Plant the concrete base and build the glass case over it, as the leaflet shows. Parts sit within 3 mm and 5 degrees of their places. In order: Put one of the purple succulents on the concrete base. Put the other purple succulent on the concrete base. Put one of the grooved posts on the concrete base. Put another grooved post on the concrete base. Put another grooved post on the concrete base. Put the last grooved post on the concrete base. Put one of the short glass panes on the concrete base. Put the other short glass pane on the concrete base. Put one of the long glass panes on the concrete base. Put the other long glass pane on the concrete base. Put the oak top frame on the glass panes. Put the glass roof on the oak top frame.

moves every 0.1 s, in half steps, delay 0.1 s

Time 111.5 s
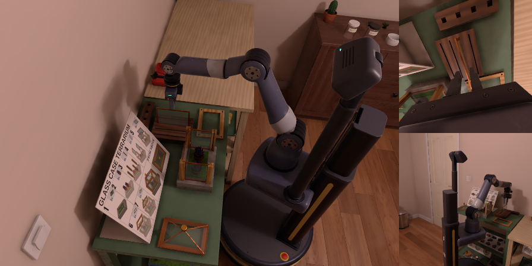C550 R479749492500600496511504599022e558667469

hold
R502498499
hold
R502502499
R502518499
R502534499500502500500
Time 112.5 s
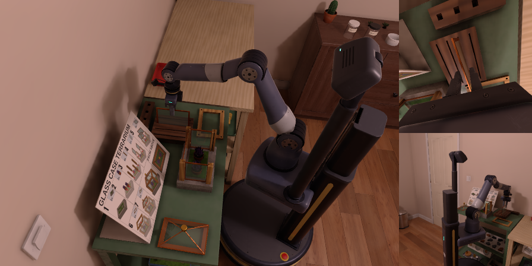C550 R479760492501600496512504599022e555669470

R503510501
hold
hold
R502498499500500500478
hold
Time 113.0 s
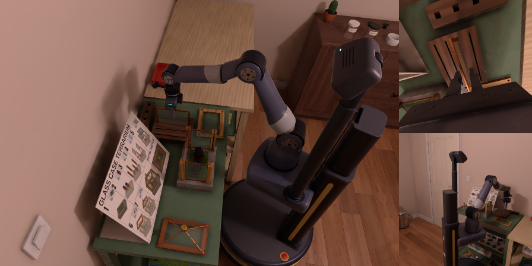C550 R479762492500600496512504599021e554670470

hold
hold
hold
hold
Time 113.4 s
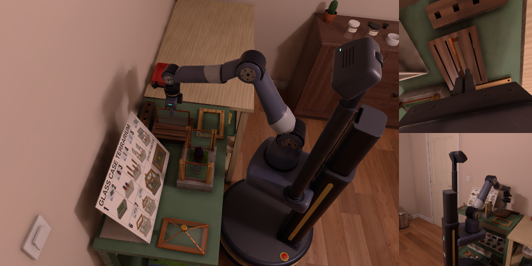C550 R479762492501600496512504599003e554670470

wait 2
R503482501
R503464501
R503456501
R503454501500498500500
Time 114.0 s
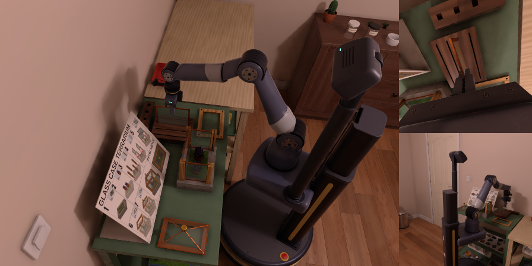C550 R479756492500600496512504599003e556668470

R504444501500494500500
R509432495501486502500
R519418481501474502500
R528408465502462499500
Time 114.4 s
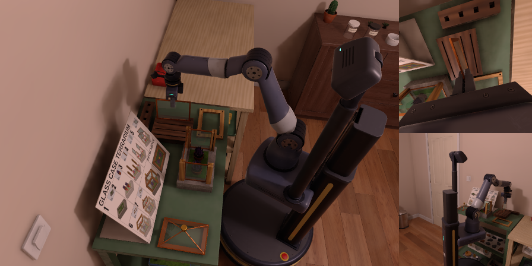C550 R481742490500600497501503600003e561664467

R538408451502454499500
R543416442500450500500
R548428438500448500500
R547438435500446500500
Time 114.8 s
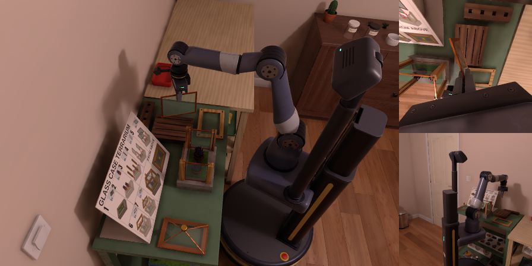C550 R490724479501600498465502593003e572657461

R547446435500448500500
R549450434500448500500
R550456431500448500500
R551462429500446500500
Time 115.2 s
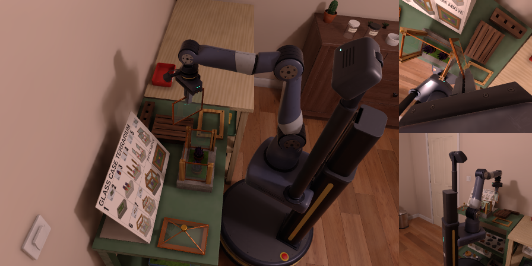C550 R500714464501600499431502572003e584653455

R554468426500446500500
R557472420500448500500
R559480415500450500500
R560490413500450500500
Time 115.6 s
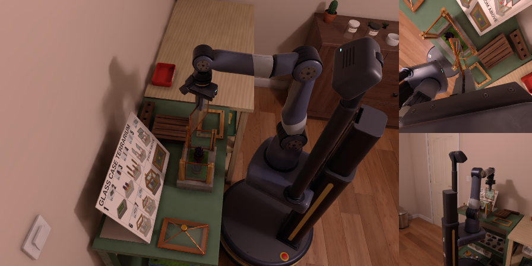C550 R512708447501600500408501540003e597650451

R557508420498458501500
R551522429498466501500
R536528451498478501500
R520524472498488501500
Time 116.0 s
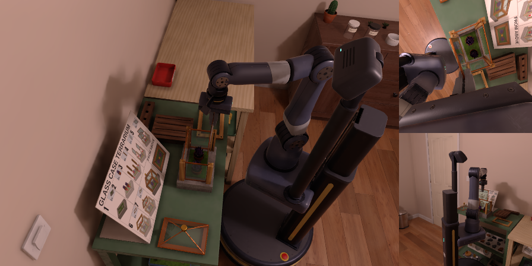C550 R522712432500600500401500515003e606650451

R507514489
R504504499500498500500
hold
R501498502
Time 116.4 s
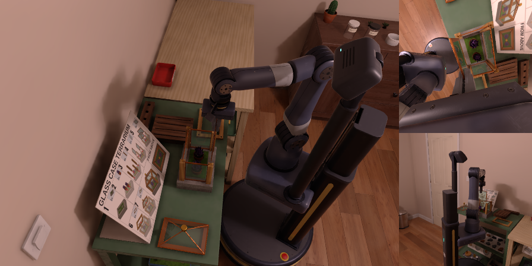C550 R524714430500600499401500512003e606650451

hold
hold
R499498503
hold
hold
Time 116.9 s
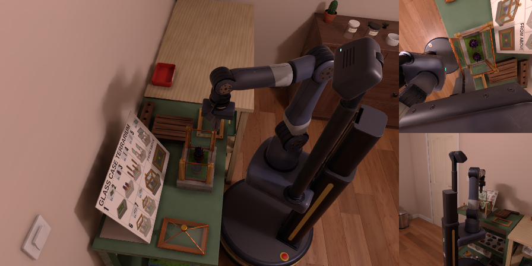C550 R523714430500600499401500513003e606650451

R501500502
hold
hold
R503500501
R503504501
